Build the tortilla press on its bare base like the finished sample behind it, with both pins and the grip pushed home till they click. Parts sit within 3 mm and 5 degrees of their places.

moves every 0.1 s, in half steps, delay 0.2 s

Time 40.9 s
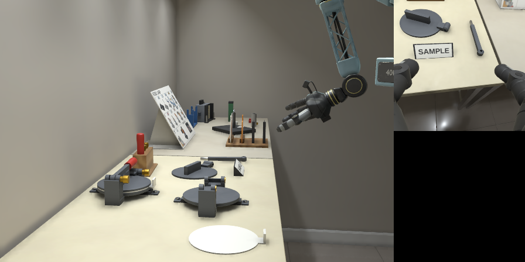C511 R585574663421555529530493595108t500430676i530625657m500561678r470625657e617426657

R425506413489490470500t500509500m500489500e439442393
R431506406488490473500t500509500m500489500e446448394
R437508400488492474500t500509500m500488500e453458402
R443508398491492476500t500509500m500488500
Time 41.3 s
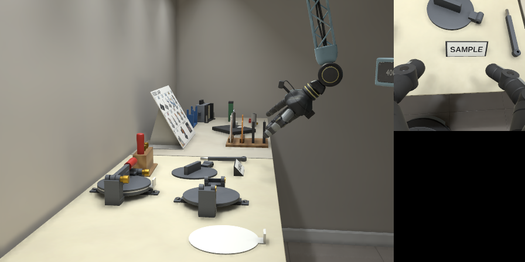C511 R569576644433572517521495598085t500439676i530625657m500548678r470625657e602413636

R447508398492492479500t500509500m500495500
R450510395494494485500t500510500m500495500
R454510393497496491500t500511500m500496500
R457510390t500512500
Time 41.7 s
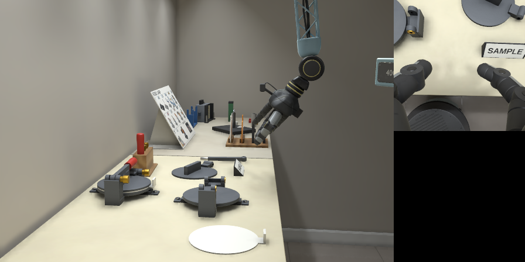C511 R557579622445583509515499599064t500449676i530625657m500537678r470625657e592406616

R463510388t500511500
R466512387t500508498i500497502m500485496r500497502e450512401
R473512386t500501500i500499500m500499500r500499500e456514399
R478514384t500502500i500501499m500503501r500501499e462514399
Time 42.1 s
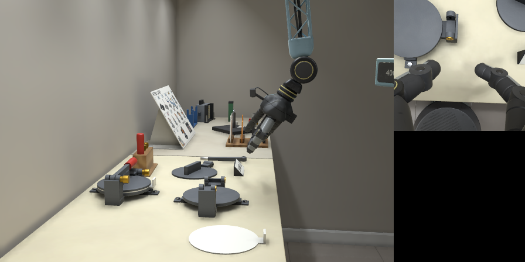C511 R548581598447585507514500599047t500462676i530625657m500532678r470625657e582406598

R487514385e469516399
R494514385e473516399
R499514383e479516399
R505516383e485518397
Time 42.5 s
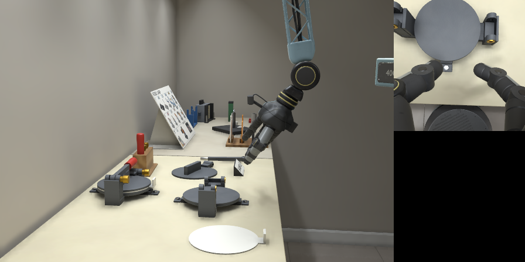C511 R545584573447585508513499599044t500464676i530625657m500532678r470625657e574409576

R510518383498500501500e489520397
R512518384
R511520387
R511524385
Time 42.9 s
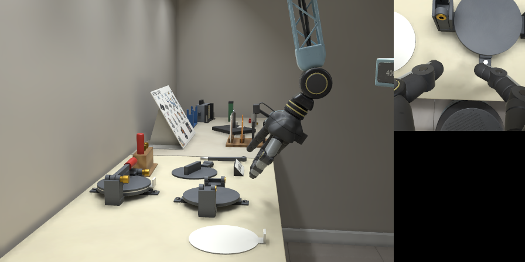C511 R546587548447585507514500599044t500465676i530625657m500532678r470625657e570413553

R504526385
R499530387
R487534392
R481540396
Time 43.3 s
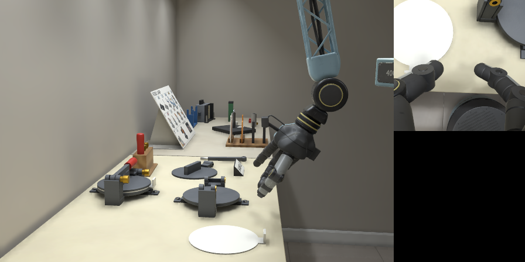C511 R547593524447585507514500599044t500465676i530625657m500532678r470625657e570419532

R479540416e505538432
R486534445
R491524469
R494514485
